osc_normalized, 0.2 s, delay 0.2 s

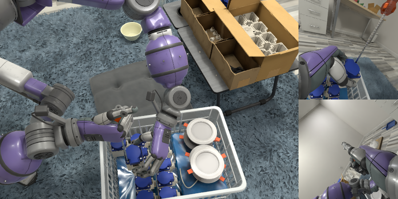R 530 82 634, 21 98 3, 98 -21 1, 0, tips 70 93 79, 22 36 64, 5 35 57, -12 35 59. L 533 39 389, -59 -52 -62, -67 74 0, 64, tips 14 -6 124, 20 -80 125, 3 -89 126, -12 -84 122. Camera 751 -225 1166, -29 50 -82, 89 44 -4

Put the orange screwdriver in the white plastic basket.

[-0.054, -0.004, 0.004, 0.001, -0.005, 0.235, 1.00, 0.000, 0.000, 0.000, 0.000, 0.000, 0.000, 0.000, 0.000, 0.000, 0.000, 0.000, 0.000, 0.000, 0.000, 0.000, 0.000, 0.000, 0.000, -0.01, 0.000, 0.000, 0.000, 0.000, 0.000, 0.000, 0.000, 0.000, 0.000, 0.000, 0.000, 0.000]
